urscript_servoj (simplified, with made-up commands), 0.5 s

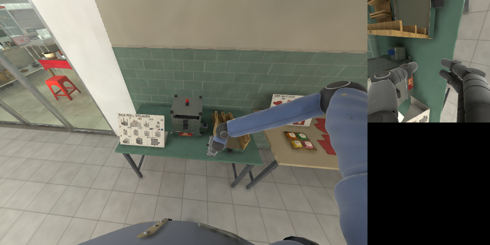R joints 88 33 -128 118 -46 -50 -16, 688 -150 162, 52 1 -86, -86 0 -52, 54, tips 0 -39 177, 15 37 178, -15 37 178. Torso joints 897. Base. Camera 138 2 974, 70 7 -71, 10 -100 0
servoj([1.5342, 0.5802, -2.2357, 2.0640, -0.8104, -0.8652, -0.2711])
rq_move(165)
set_thumb([0.000, -0.039, 0.177])
set_index([0.015, 0.037, 0.178])
set_middle([-0.015, 0.037, 0.178])
set_torso([0.897])
set_base([0.000, 0.000, 0.0000])

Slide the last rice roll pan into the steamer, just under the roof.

servoj([1.4651, 0.7986, -2.1418, 1.9474, -0.7976, -0.5756, -0.5720])
rq_move(164)
set_index([0.015, 0.038, 0.178])
set_base([0.000, 0.000, 0.0002])
